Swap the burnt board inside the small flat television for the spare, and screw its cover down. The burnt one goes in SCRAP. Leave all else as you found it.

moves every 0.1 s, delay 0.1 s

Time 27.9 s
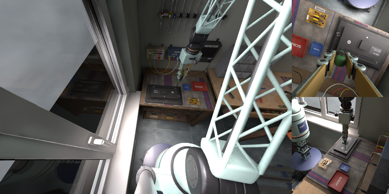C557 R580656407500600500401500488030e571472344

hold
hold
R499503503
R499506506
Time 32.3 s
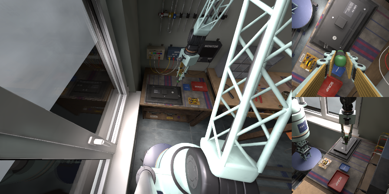C557 R579660409500600500468500595030e570475347

R500499500
R500496501499503500500
R500495501500517500500
R500497501500533500500
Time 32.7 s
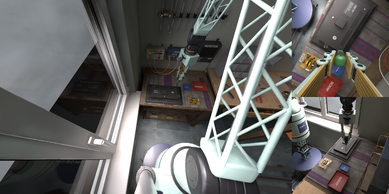C557 R579659409500600500473500596030e570474347

R500499500500540500500
R500500501500541500500
R500500501500541500500
R500500501500541500500
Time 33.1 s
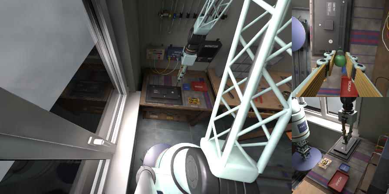C557 R579658409500600500531500595030e570474347

R500500501500541500500
R500499501500541500500
R501500501500541500500
R501500500500541500500
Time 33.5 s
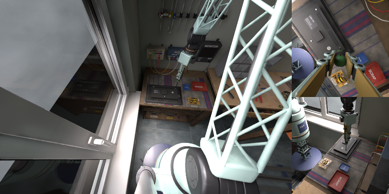C557 R579658410500600500576500565030e570474347

R501500500500542500500
R501499500500542500500
R501500501500541500500
R501500501500541500500
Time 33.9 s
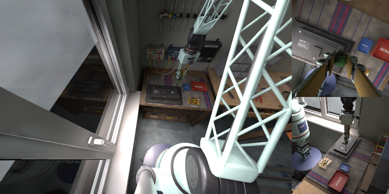C557 R579658410500600500600500501030e570474347

R501500500500542500500
R501499499500541500500
R501500500501541500500
R501500500500541500500
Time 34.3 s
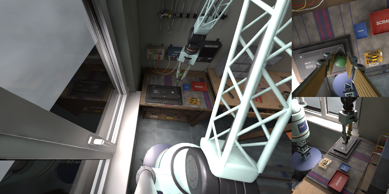C557 R580658410500600500582500443030e570474347

R501500499500542500500
R501500499500542500500
R501499499500541500500
R500499499500541500500
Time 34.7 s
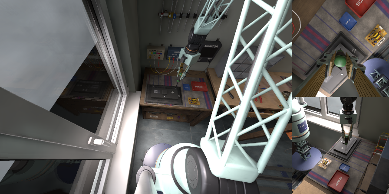C557 R580658410500600500540500408030e571474347

R500500499500541500500
R500500499500542500500
R500500499500542500500
R500500499500541500500
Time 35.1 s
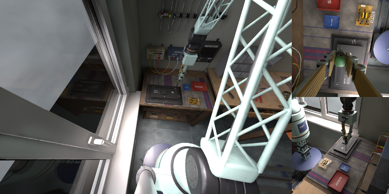C557 R580658409500600500471500404030e571474347

R499500499500541500500
R499500499500541500500
R499499499500541500500
R500500499500541500500
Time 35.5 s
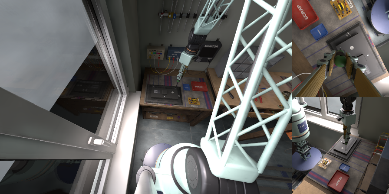C557 R580658409500600500421500439030e570474347

R499502499500542500500
R499504499500531500500
R500505500500511500500
R501504500500490500500
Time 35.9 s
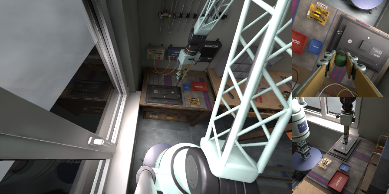C557 R580659409500600500401500484030e571474347

R501502500500472500500
R501502501500461500500
R501502501500458499500
R501502501500458499500
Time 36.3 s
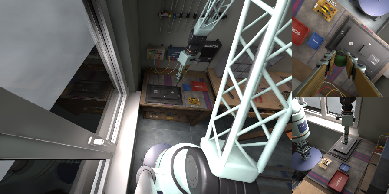C557 R580660409500600500416499446030e571475348

R500502500501458500500
R500502501500458500500
R500502501500458500500
R500502501500457500500
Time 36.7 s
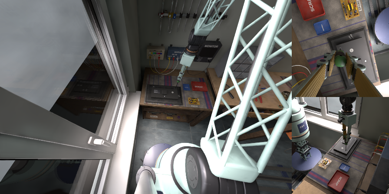C557 R580660409500600500462500407030e571475348

R500502501501458500500
R500502501500458500500
R500502501500458499500
R500502501501458500500
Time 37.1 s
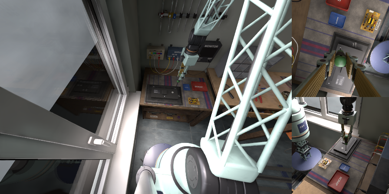C557 R580660410500600499523499403030e571475348

R499502501501458500500
R499502501500457500500
R499502501500457499500
R499502500501458500500
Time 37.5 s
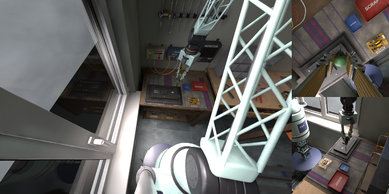C557 R580659410500600500576500435030e571475348

R499502500500458500500
R499502500500458500500
R499502500500458500500
R499502500500458500500
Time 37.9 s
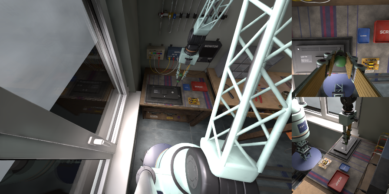C557 R579659410500600500600500490030e570475348

R499502499500458500500
R499502499500458500500
R499502499500458500500
R500502499499457500500
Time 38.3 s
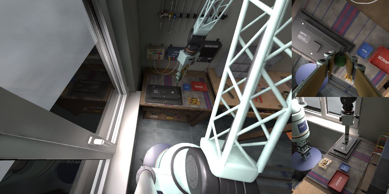C557 R579659410500600500587500550030e570475348

R500502499499457500500
R500502499500458500500
R500502498500458500500
R500502499500458499500
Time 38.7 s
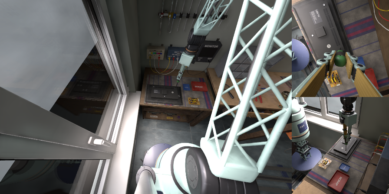C557 R579659410499600500541500591030e570475347

R500502499500458499500
R500502499500458499500
R501502499500461500500
R501502500499475500500
